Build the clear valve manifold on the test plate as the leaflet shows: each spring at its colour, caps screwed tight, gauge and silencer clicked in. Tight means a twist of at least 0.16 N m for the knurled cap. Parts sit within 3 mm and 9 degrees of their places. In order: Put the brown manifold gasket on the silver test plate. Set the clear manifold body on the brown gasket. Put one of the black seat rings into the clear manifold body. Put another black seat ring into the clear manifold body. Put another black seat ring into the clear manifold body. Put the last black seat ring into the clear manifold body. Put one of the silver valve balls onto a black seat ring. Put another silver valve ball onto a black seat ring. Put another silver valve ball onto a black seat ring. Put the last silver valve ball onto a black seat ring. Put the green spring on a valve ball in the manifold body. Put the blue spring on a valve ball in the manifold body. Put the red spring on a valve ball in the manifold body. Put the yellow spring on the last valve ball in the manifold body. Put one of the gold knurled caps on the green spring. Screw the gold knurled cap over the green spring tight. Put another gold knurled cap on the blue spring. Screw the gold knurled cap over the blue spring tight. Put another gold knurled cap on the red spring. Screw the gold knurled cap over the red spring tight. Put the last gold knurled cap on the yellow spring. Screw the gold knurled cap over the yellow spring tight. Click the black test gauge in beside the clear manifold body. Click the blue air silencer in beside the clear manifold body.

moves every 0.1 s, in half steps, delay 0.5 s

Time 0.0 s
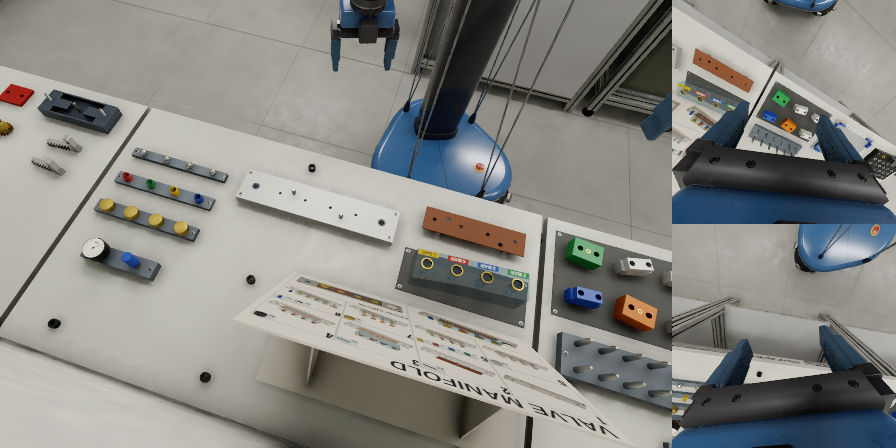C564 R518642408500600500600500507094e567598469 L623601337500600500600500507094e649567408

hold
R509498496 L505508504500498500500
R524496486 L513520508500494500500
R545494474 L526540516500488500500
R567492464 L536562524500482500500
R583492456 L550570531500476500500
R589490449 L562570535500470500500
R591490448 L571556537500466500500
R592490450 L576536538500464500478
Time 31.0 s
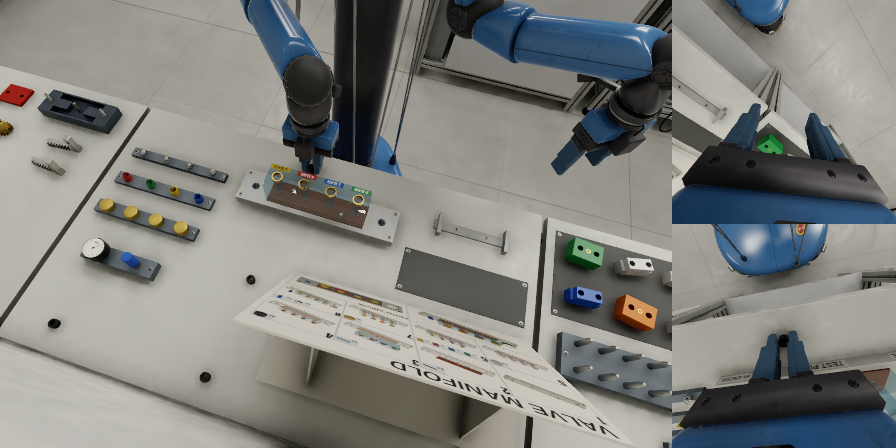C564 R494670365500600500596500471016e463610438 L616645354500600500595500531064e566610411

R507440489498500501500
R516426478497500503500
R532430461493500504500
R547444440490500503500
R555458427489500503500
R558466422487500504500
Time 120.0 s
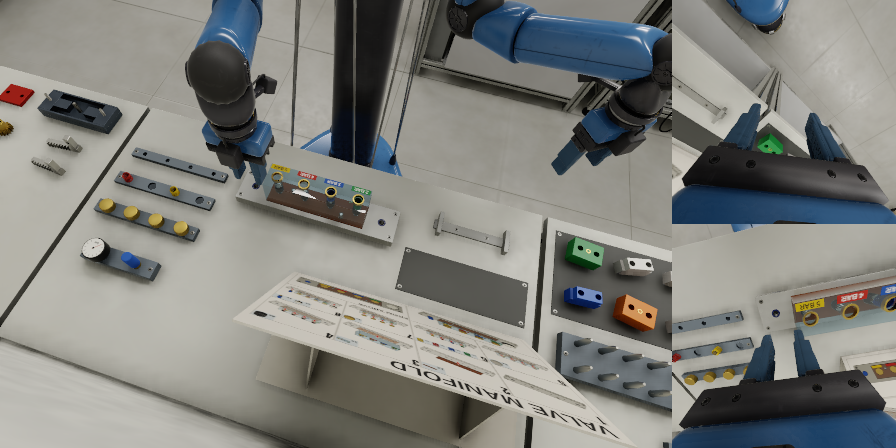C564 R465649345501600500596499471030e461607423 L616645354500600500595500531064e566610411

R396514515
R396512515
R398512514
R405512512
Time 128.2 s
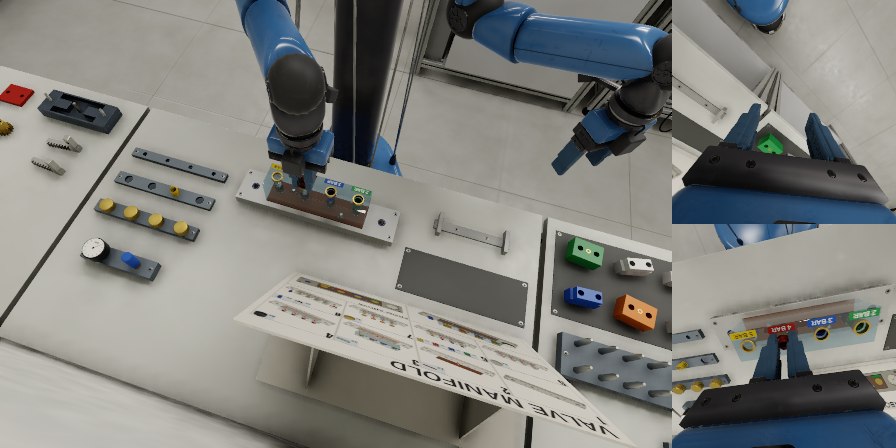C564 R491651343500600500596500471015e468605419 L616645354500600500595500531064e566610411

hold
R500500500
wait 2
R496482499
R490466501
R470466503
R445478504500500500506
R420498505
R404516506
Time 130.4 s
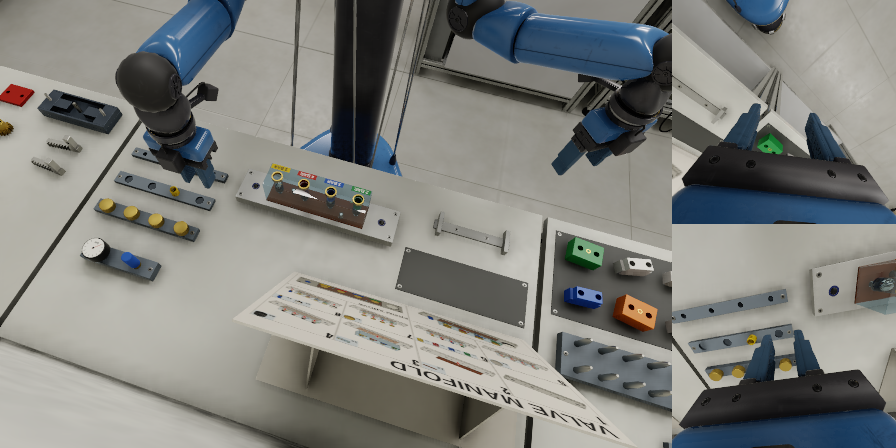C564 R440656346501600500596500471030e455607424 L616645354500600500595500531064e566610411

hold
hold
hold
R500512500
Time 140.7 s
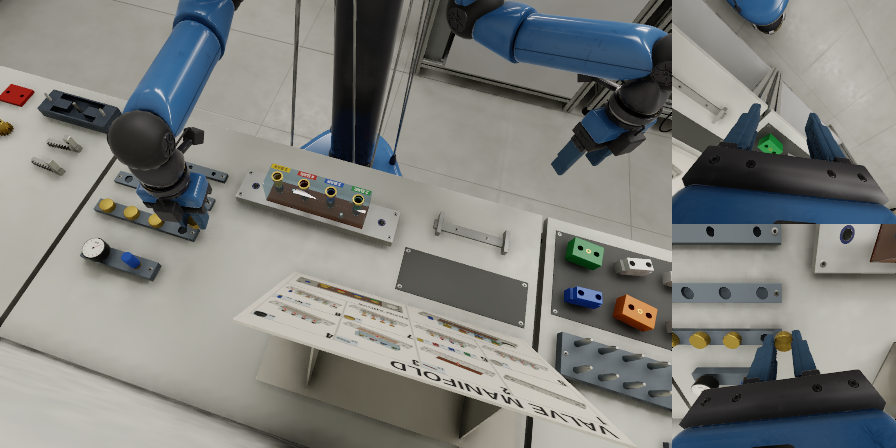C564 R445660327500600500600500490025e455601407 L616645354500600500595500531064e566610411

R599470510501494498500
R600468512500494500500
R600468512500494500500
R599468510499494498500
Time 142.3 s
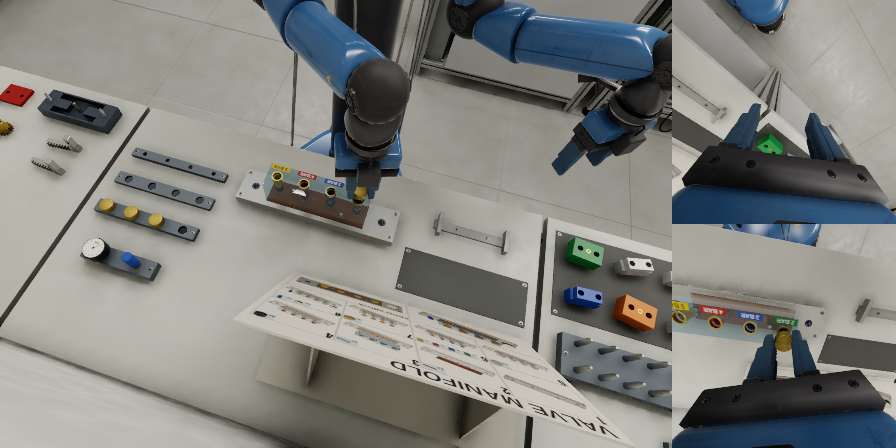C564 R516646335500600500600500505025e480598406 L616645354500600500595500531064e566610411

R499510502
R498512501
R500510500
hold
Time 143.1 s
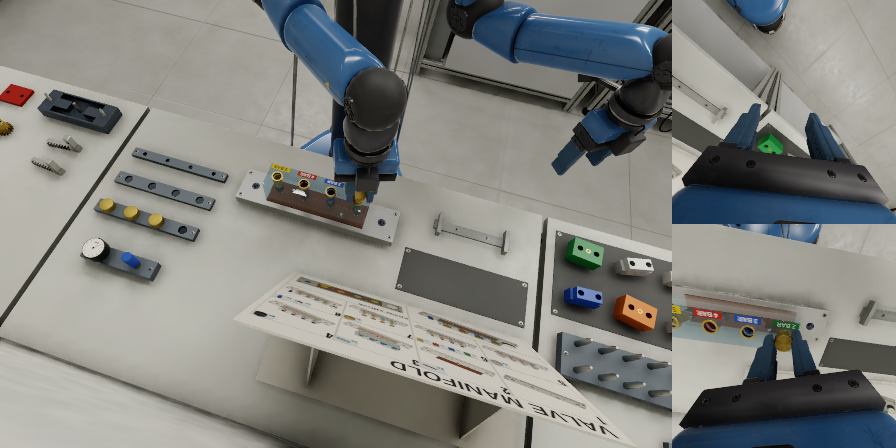C564 R516649336500600500600500505025e480598406 L616645354500600500595500531064e566610411

R500502500500580500500
R500502500500594500500
R500502500500596500500
R500502500500596500500
R500502500500596500500
R501502502500594500500
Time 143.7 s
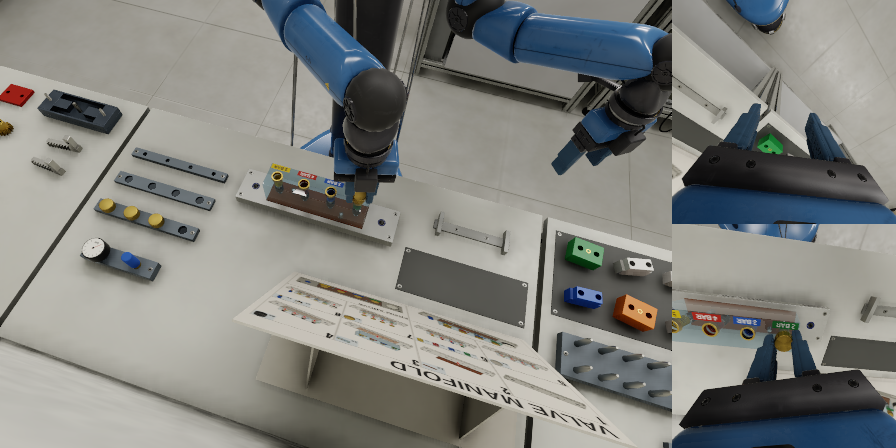C564 R516649336500600500600500493025e480598406 L616645354500600500595500531064e566610411

R501502502499594498500
R501502502499596498500
R500502500500596500500
R500502500500594500500
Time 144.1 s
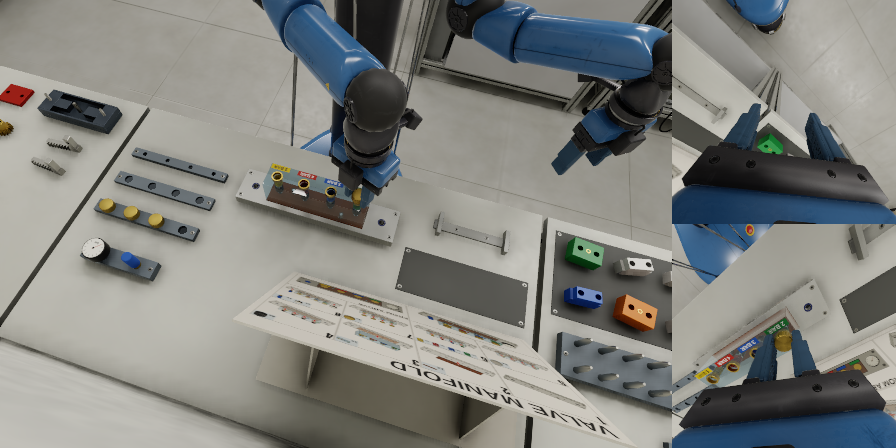C564 R516649336500600500570500429025e480598406 L616645354500600500595500531064e566610411

R501502502500596500500
R501502502500596500500
R501502502500588500500
R500500500500554500500
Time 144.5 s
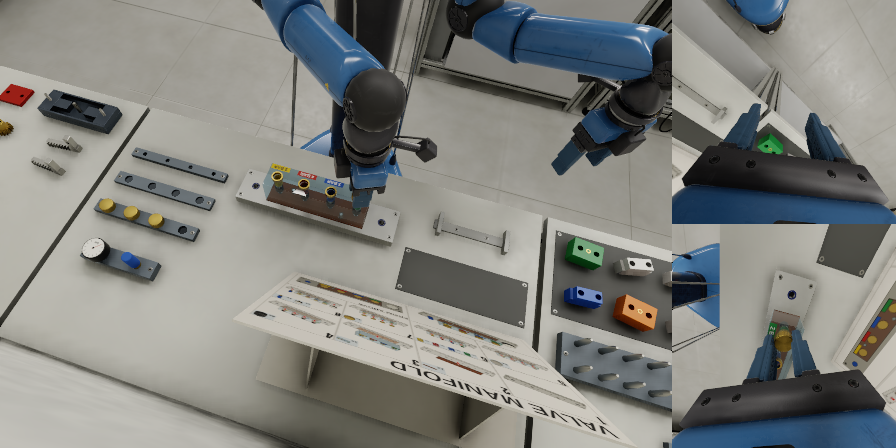C564 R516649336500600500506500400025e480598406 L616645353500600500595500531064e566610411

hold
hold
hold
R500502500500500500510
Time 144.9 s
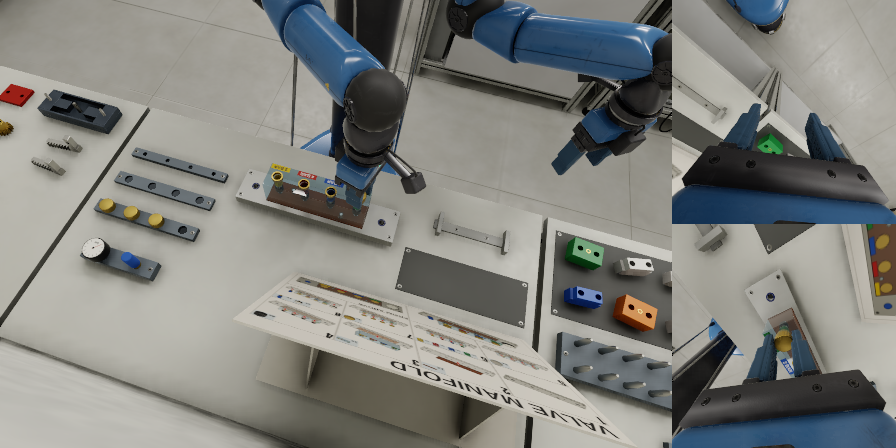C564 R516649336500600500438500421025e480598406 L616645354500600500595500531064e566610411

hold
hold
hold
hold
R501498502
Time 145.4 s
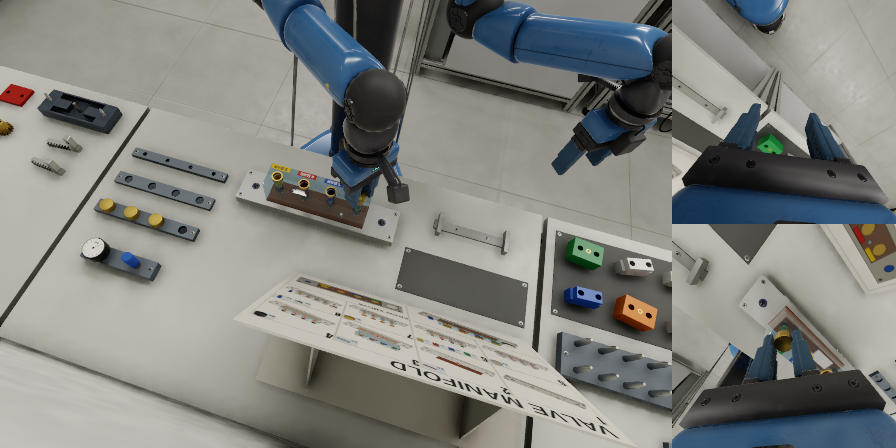C564 R516649336500600500421500438025e480598406 L616645354500600500595500531064e566610411

R501498502500476500500
R500500500500432500500
R500500500500400500500
R500498500500392500500
R500498500500392500500
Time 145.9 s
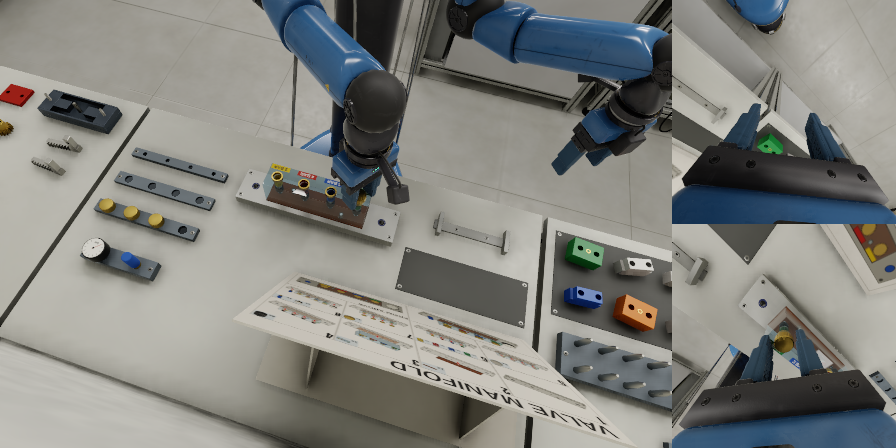C564 R516650336500600500421500438035e480598406 L616645354500600500595500531064e566610411

R500500500500390500500
R500500500500390500500
R498500501500392500500
R498498501500392500500
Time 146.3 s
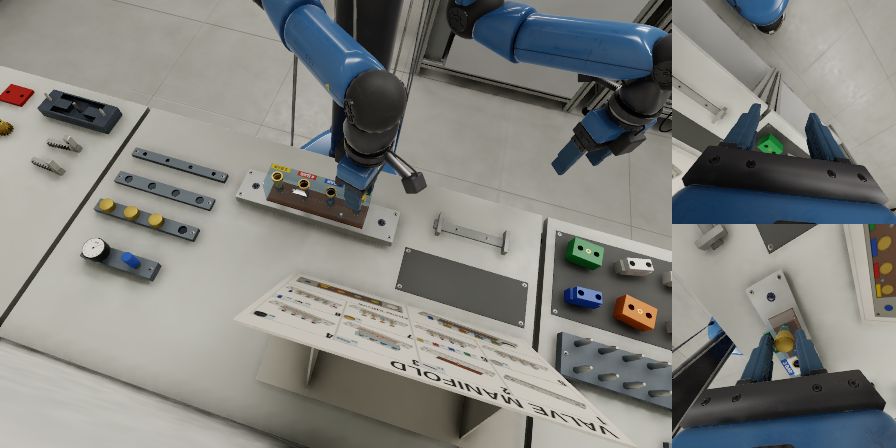C564 R516649336500600500456500410035e480598406 L616645354500600500595500531064e566610411

R501498502500390500500
R501500502500390500500
R500500500500392500500
R500500500501392502500
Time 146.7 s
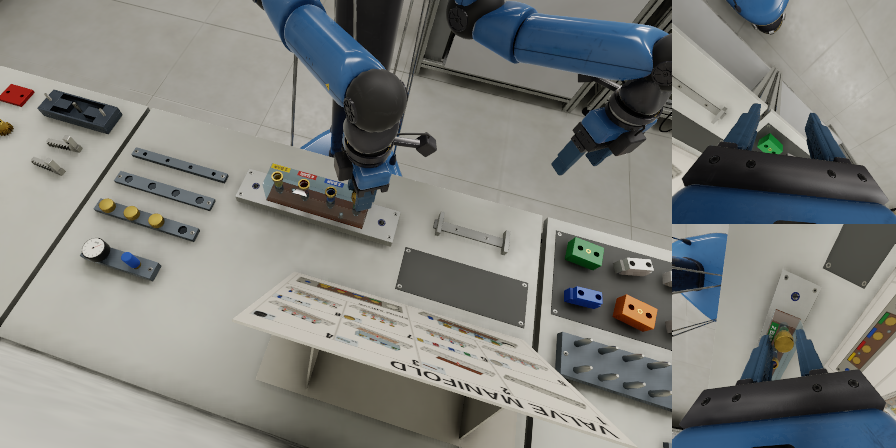C564 R516649336500600500537500407035e480598406 L616645354500600500595500531064e566610411

R500498500501392502500
R500498500500390500500
R500500500500390500500
R500500500500392500500
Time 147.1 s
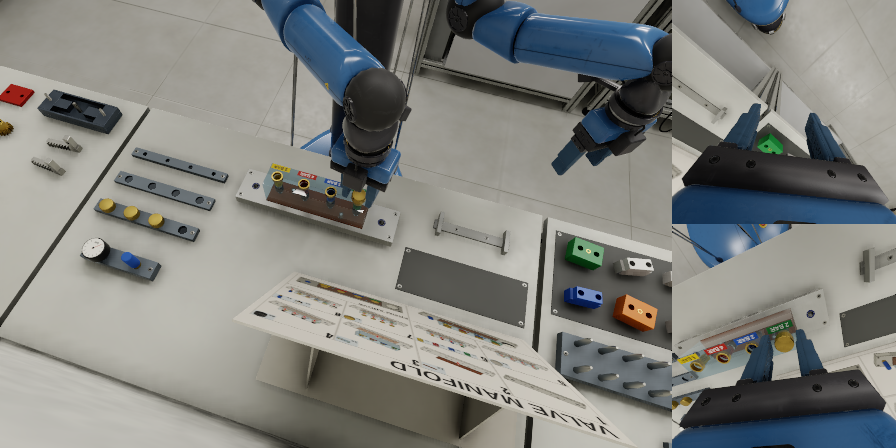C564 R516649336500600500594500465035e480599407 L616645354500600500595500531064e566610411

R500498500500392500500
R500498500500390500500
R500500500500390500500
R500500500500392500500
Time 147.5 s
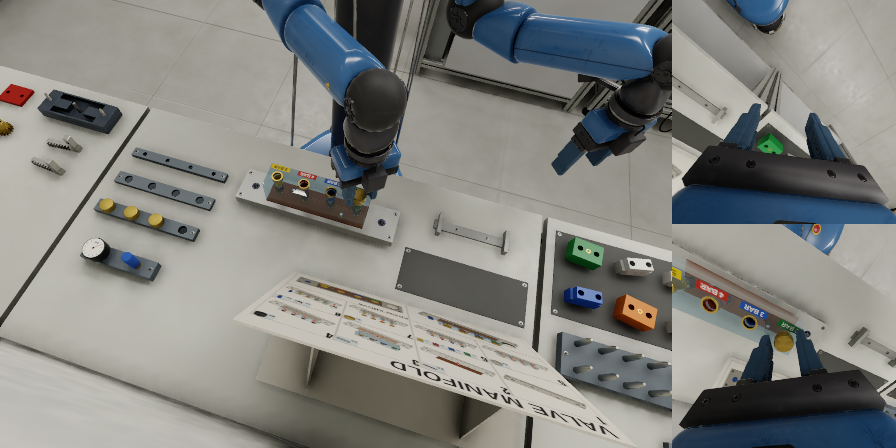C564 R516649336500600500589500545035e480598406 L616645354500600500595500531064e566610411

R500500500500392500500
R500500500500390500500
R500498500500390500500
R500498500498392501500
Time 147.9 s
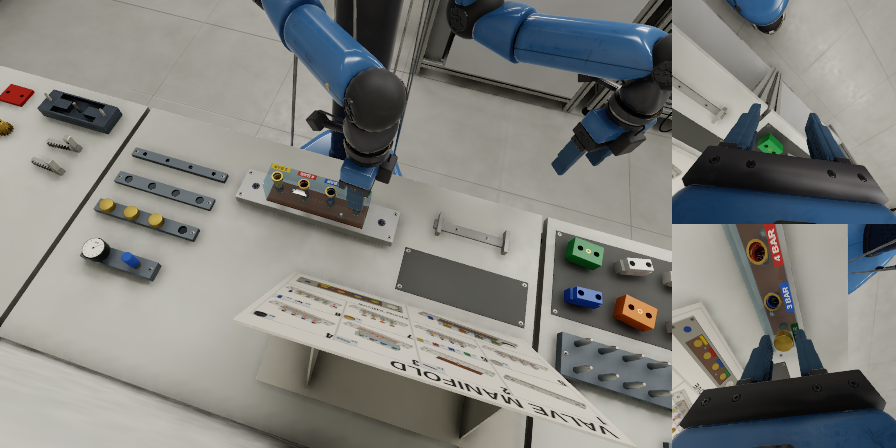C564 R516649336500600500526500596035e480598406 L616645354500600500595500531064e566610411

R500500500498392501500
R501500502500390500500
R501498502500390500500
R500498500500416500500
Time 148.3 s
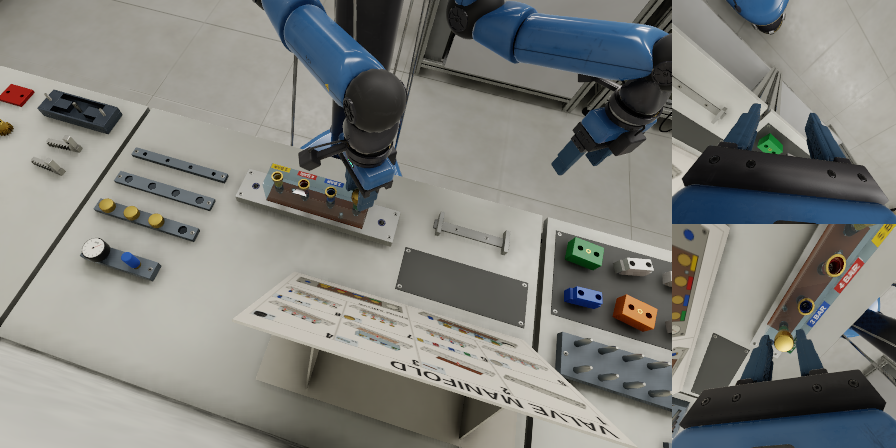C564 R516649336500600500446500584035e480598406 L616645354500600500595500531064e566610411

R498500501500460500500
hold
R500500500
R500500500500502500466
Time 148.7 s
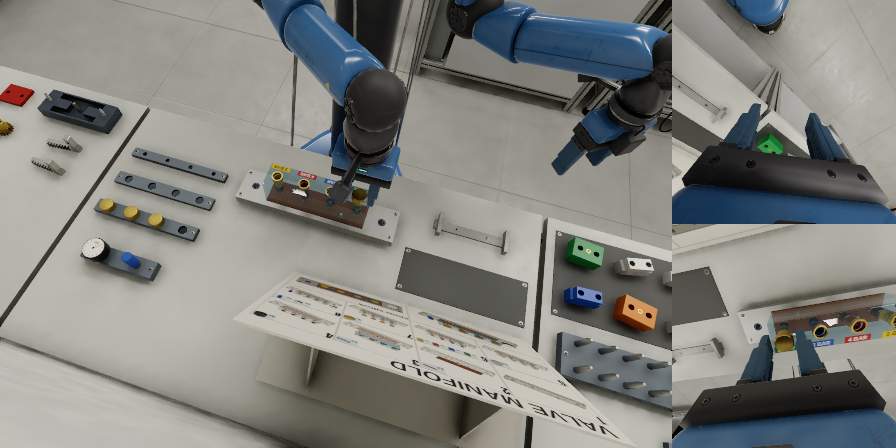C564 R516649336500600500401500517035e480598406 L616645354500600500595500531064e566610411

hold
R500500500500500500500
hold
hold
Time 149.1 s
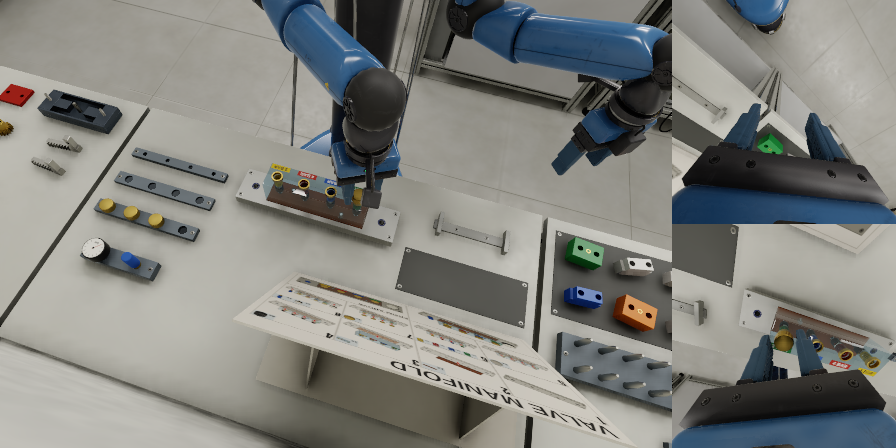C564 R516649336500600500402500478035e480599407 L616645354500600500595500531064e566610411

hold
hold
hold
hold
hold
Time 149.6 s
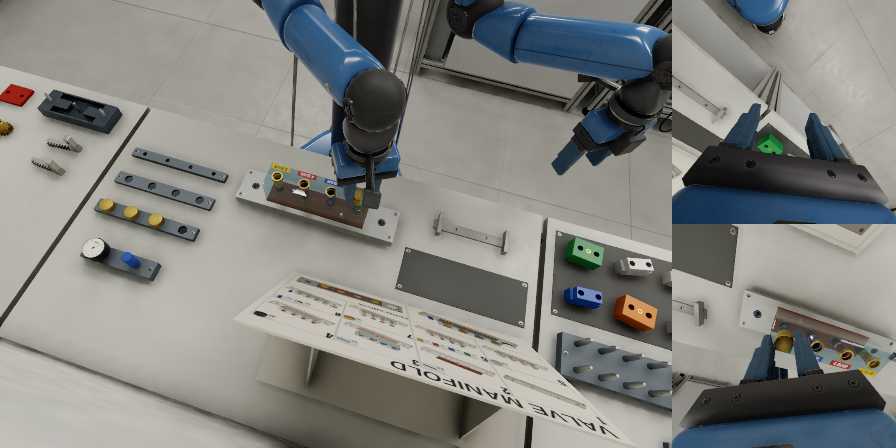C564 R516649336500600500402500479026e480598406 L616645354500600500595500531064e566610411

R500498500500546500500
R500498500500592500500
R500498500500608500500
R500498500500608500500
R500498500500610500500
R500498500500610500500
R501498502500610500500
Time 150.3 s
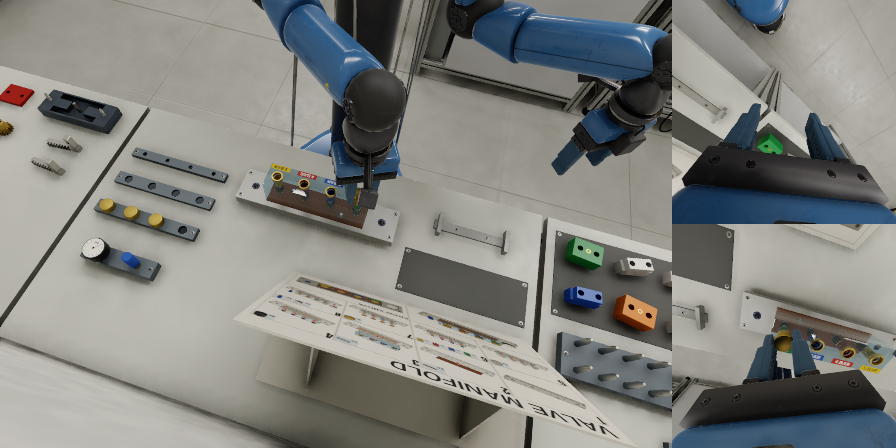C564 R516649336500600500400500493025e480598406 L616645354500600500595500531064e566610411

R501498502500608500500
R500498500500608500500
R500498500500610500500
R501498502500610500500
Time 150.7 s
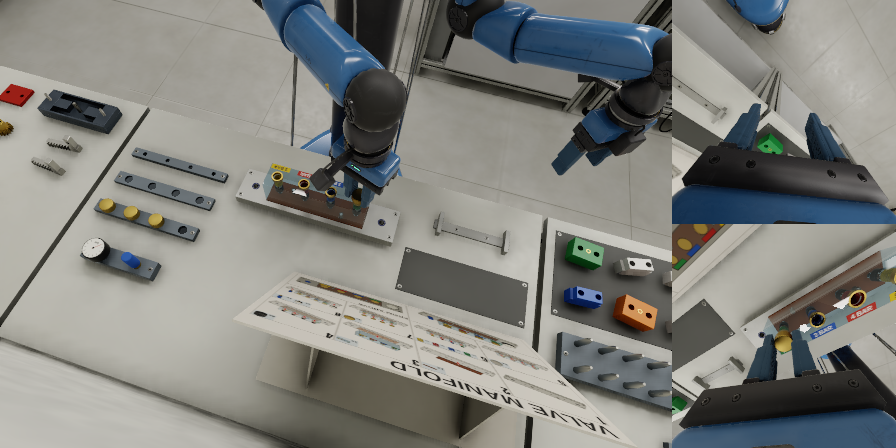C564 R516649336500600500427500569025e480598406 L616645354500600500595500531064e566610411

R501498502500610500500
R501498502500608500500
R501498502500608500500
R501498502500610500500
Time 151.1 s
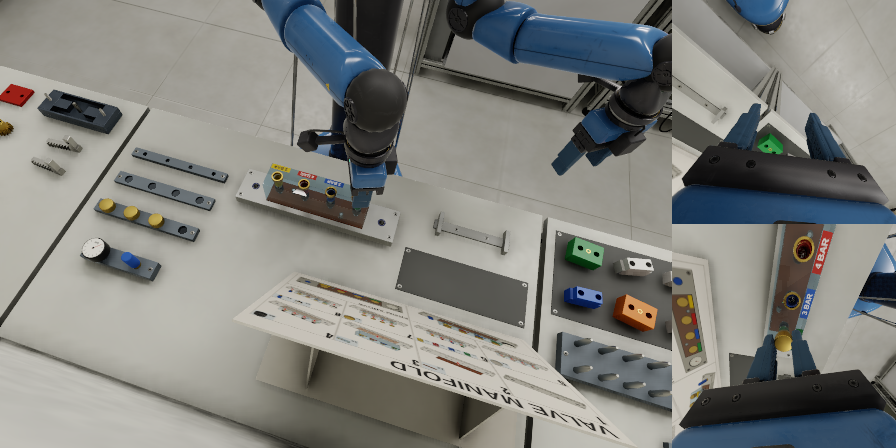C564 R516649336500600500501500600025e480598406 L616645353500600500595500531064e566610411

R501498502500610500500
R501498502500608500500
R501498502500608500500
R501498502500610500500
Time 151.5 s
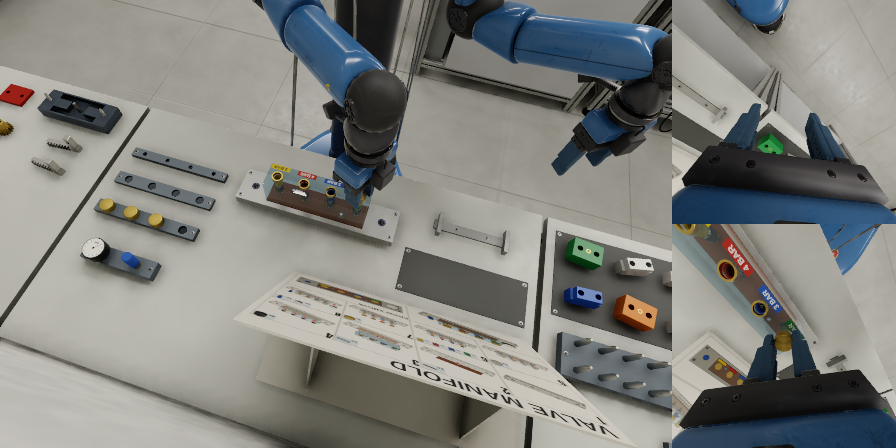C564 R516649336500600500575500566025e480598406 L616645353500600500595500531064e566610411

R501498502500610500500
R501498502500608500500
R501498502500608500500
R501498502500610500500
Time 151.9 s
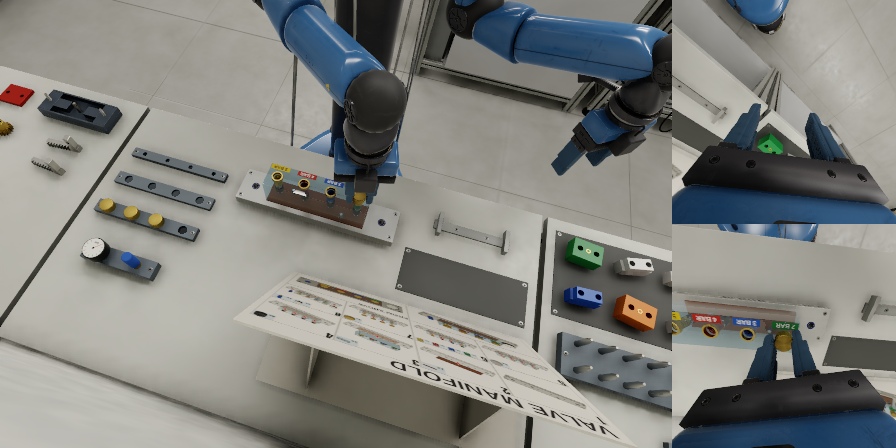C564 R516649336500600500599500489025e480598406 L616645353500600500595500531064e566610411

R501498502500610500500
R501498502500610500500
R501498502500608500500
R501498502500608500500
